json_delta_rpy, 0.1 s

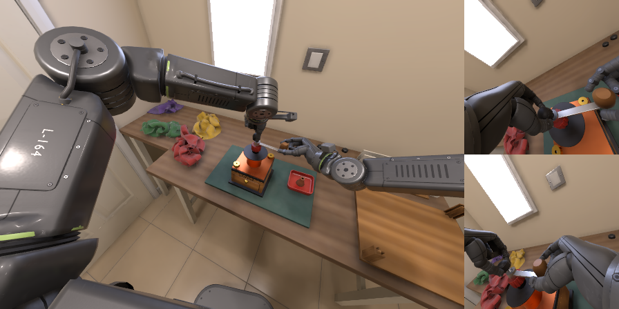R 545 -85 228, 22 91 -36, 97 -24 0, 18, tips 13 18 104, 13 61 105, 5 36 62, -8 34 56, -18 33 50. L 565 4 247, 0 0 -100, -99 -11 0, 12, tips 13 -23 105, 13 -55 105, 6 -38 53, -8 -36 47, -18 -35 43. Base. Camera 135 13 576, 70 13 -70, 18 -98 0

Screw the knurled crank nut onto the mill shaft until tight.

{"right": {"grip": 0.23}, "left": {"grip": 0.00}}
